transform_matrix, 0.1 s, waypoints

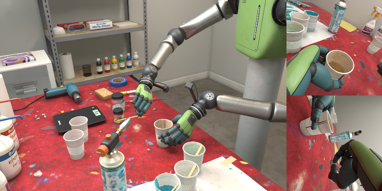R 615 112 844, 57 33 -75, -15 94 30, 0, tips 17 35 106, 19 54 108, 7 43 67, -10 41 60, -22 41 54. L 524 206 813, 77 -27 -57, -33 -94 -1, 53, tips 16 -12 124, 21 -80 126, 4 -80 125, -12 -76 122, -28 -77 109. Camera 695 978 1353, -11 -90 -43, -99 14 -4
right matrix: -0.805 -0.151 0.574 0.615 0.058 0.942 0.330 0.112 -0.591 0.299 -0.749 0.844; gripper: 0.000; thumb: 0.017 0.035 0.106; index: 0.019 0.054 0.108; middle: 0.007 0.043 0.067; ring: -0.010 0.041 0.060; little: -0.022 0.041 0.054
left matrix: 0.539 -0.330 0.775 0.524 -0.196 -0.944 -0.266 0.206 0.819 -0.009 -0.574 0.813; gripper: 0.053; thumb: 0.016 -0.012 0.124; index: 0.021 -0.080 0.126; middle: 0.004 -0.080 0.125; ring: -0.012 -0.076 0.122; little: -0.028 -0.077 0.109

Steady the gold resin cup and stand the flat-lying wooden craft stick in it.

right matrix: -0.826 -0.089 0.557 0.611 0.184 0.891 0.416 0.120 -0.533 0.446 -0.719 0.871; thumb: 0.018 0.038 0.105; index: 0.020 0.051 0.107; middle: 0.007 0.044 0.067; ring: -0.010 0.040 0.059; little: -0.021 0.040 0.055
left matrix: 0.540 -0.330 0.775 0.524 -0.196 -0.944 -0.265 0.206 0.819 -0.009 -0.574 0.813; gripper: 0.039; thumb: 0.015 -0.019 0.124; index: 0.021 -0.075 0.125; middle: 0.005 -0.079 0.126; ring: -0.012 -0.075 0.122
